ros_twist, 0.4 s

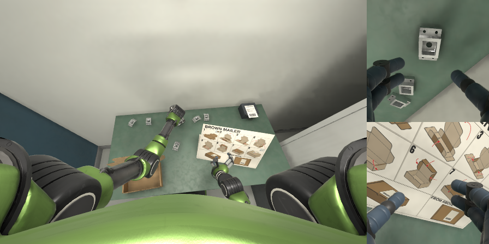R 283 -238 178, 76 -38 -53, 2 -80 59, 62, tips 0 -40 145, 12 39 146, -12 39 147. L 607 30 96, 13 -20 -97, 83 55 0, 62, tips 0 40 145, 12 -39 147, -12 -39 146. Base. Head 0 62. Camera 96 -1 986, 47 0 -88, 0 -100 0

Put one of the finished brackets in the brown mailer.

right_twist: {linear: {x: 0.000, y: 0.000, z: 0.000}, angular: {x: 0.00, y: 0.00, z: 0.00}}
right_gripper: {position: 0.062}
right_thumb: {thumb_x: 0.000, thumb_y: 0.000, thumb_z: 0.000}
right_index: {index_x: 0.000, index_y: 0.000, index_z: 0.000}
right_middle: {middle_x: 0.000, middle_y: 0.000, middle_z: 0.000}
left_twist: {linear: {x: -0.003, y: 0.002, z: -0.120}, angular: {x: 0.00, y: 0.00, z: 0.04}}
left_gripper: {position: 0.042}
left_thumb: {thumb_x: 0.000, thumb_y: -0.018, thumb_z: -0.003}
left_index: {index_x: 0.000, index_y: 0.017, index_z: -0.002}
left_middle: {middle_x: 0.000, middle_y: 0.019, middle_z: -0.001}
cmd_vel: {linear: {x: 0.000, y: 0.000}, angular: {z: 0.000}}
head: {pan: 0.00, tilt: 0.00}
